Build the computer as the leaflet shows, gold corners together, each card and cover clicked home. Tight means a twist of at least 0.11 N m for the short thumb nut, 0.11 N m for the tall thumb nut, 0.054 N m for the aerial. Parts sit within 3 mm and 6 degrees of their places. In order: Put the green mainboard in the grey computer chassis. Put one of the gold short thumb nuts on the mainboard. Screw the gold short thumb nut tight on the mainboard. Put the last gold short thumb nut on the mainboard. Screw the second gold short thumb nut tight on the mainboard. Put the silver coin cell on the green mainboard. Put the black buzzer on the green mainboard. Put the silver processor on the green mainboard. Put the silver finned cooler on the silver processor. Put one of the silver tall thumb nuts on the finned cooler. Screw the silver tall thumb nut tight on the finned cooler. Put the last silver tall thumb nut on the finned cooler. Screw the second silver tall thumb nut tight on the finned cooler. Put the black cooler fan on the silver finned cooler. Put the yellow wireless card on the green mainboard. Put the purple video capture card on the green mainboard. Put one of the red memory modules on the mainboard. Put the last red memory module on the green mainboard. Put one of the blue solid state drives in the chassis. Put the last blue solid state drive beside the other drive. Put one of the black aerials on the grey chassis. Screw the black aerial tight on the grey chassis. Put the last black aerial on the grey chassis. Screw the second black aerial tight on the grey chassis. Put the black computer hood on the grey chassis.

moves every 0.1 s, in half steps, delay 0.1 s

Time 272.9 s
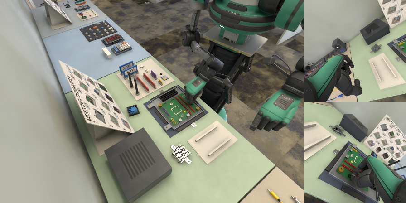C552 R544664384493600496416492446000t515540624i517552625m506545563r490543556l478542551e553631483 L585618322500600500573500568024t517480607i516426608m506456574r490460566l479461559e679598365

hold
R500498500
hold
hold
hold
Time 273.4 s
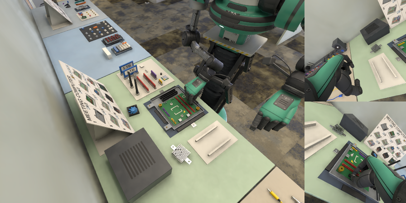C552 R544664384493600496416492446000t515540624i517552625m506545563r490543556l478542551e553631483 L585618322500600500573500568024t517480607i516426608m506456574r490460566l479461559e679598365

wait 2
Rt502510496i502489495
Rt500503499i500497499
Rt500499500i500501500
Rt500499500i500501500
Rt500498500i500502500
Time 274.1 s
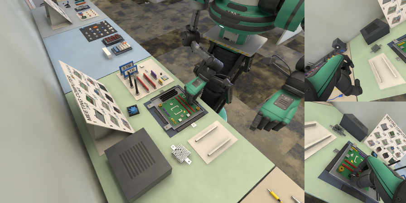C552 R544664384493600496416492446000t515538624i517553626m506545563r490543556l478542551e553631483 L585618322500600500573500568024t517480607i516426608m506456574r490460566l479461559e679598365

Rt500498500i500502500
Rt500496500i499506500m500500502r500499502l500499501
Rm500499505r500498504l500498504
Rm500497506r500497505l501497504
Ri499502500m500500505r500499506l501499505
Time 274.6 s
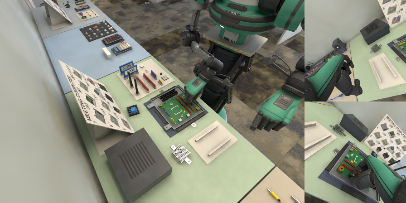C552 R544664384493600496416492446002t515534624i516559625m506545565r490542558l478541552e553631483 L585618322500600500573500568024t517480607i516426608m506456574r490460566l479461559e679598365

Rm500501504
Rm500501504r500500504l500500503
Rm500500502
Rm500500502r500500502l500500502
Rm500500502r500500501
